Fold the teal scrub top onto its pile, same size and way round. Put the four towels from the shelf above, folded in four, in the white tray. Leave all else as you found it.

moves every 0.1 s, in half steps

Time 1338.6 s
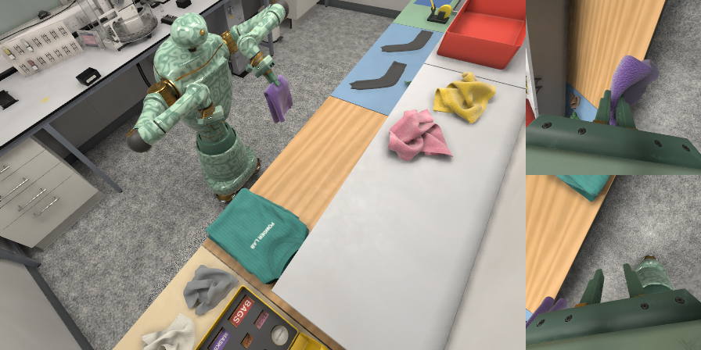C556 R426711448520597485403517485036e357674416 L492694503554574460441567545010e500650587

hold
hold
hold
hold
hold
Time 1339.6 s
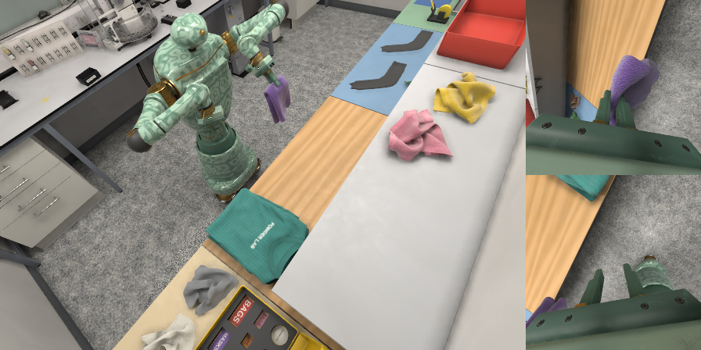C556 R426711448520597485403517485036e357674416 L492694503554574460441567545010e500650587

hold
hold
hold
hold
hold
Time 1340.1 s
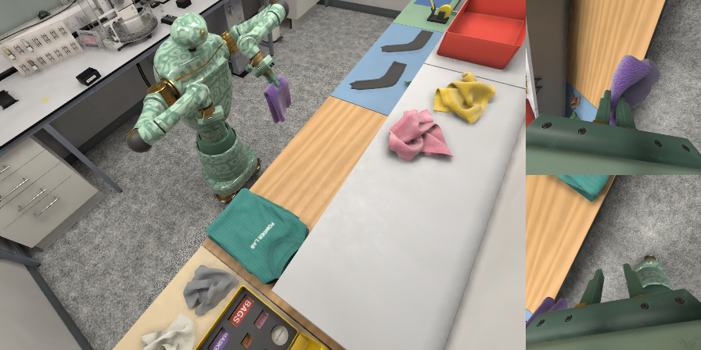C556 R426711448520597485403517485036e357674416 L492694503554574460441567545010e500650587

hold
hold
hold
hold
hold
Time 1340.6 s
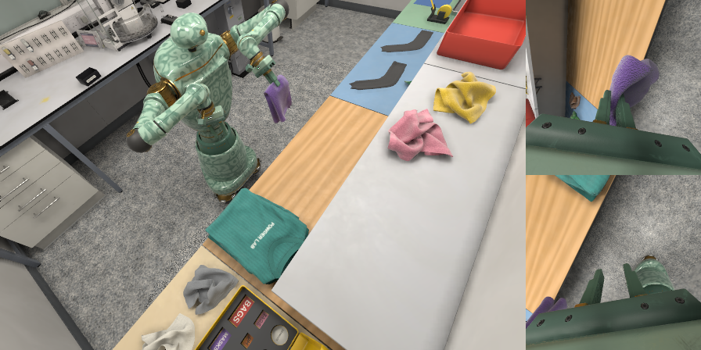C556 R426711448520597485403517485036e357674416 L492694503554574460441567545010e500650587

hold
hold
hold
hold
hold
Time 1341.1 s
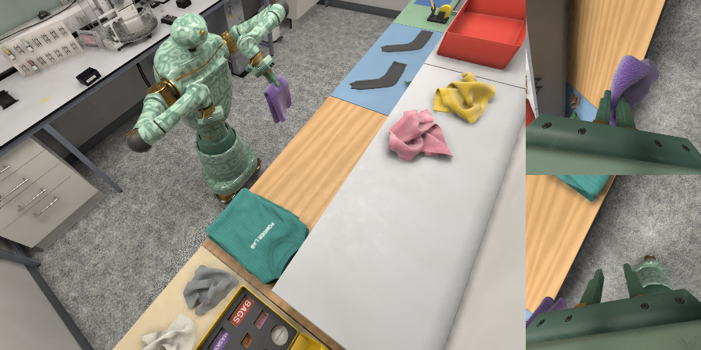C556 R426711448520597485403517485036e357674416 L492694503554574460441567545010e500650587

hold
hold
hold
hold
hold
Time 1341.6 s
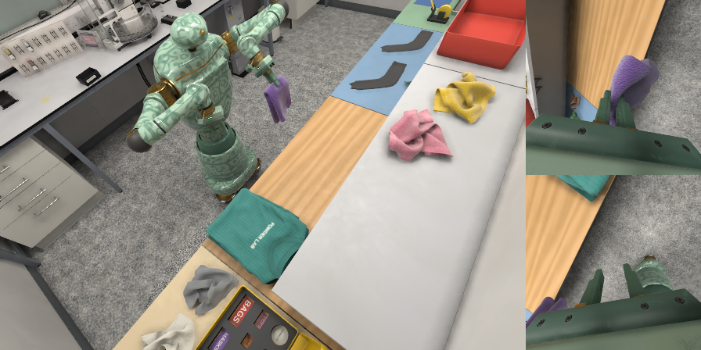C556 R426711448520597485403517485036e357674416 L492694503554574460441567545010e500650587

hold
B502498500
B504495500
B506492500
B508490500
